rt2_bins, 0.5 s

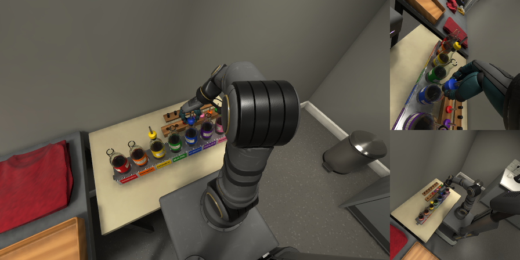R 373 -25 212, 1 0 -100, 35 94 0, 20, tips 13 20 104, 18 53 105, 3 52 104. Base. Camera 2 129 733, 51 -24 -83, -43 -90 0

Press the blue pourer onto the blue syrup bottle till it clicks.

0 129 128 139 128 128 128 237 128 128 128 128 128 128 128 128 128 128 128 128
